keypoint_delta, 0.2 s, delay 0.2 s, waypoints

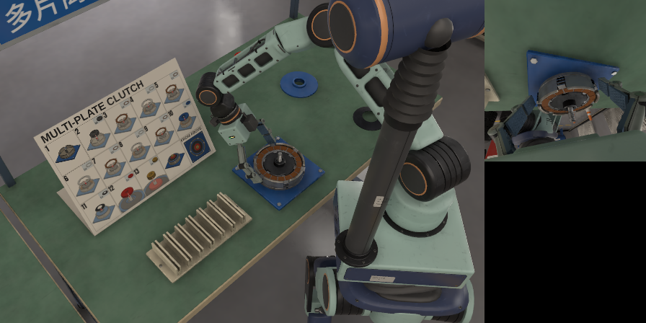R 68 1095 888, 53 84 -16, 29 0 96, 138. Base. Camera 1130, 0 78 63, 100 0 0

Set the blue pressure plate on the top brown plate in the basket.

R490480500500500500500500500 B500500500
